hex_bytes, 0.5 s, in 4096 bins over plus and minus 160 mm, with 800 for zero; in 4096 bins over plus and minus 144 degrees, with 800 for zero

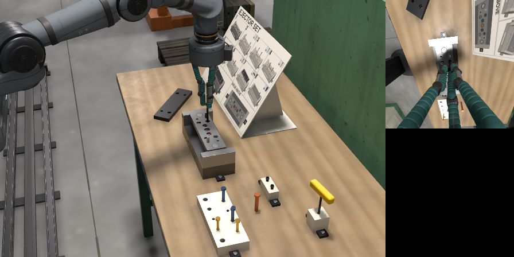R 24 813 1337, 0 100 0, 64 0 77, 11. Base. Camera 966, -1 56 83, 100 2 0

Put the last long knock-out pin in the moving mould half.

8077FBA5E800800800EF5800800800
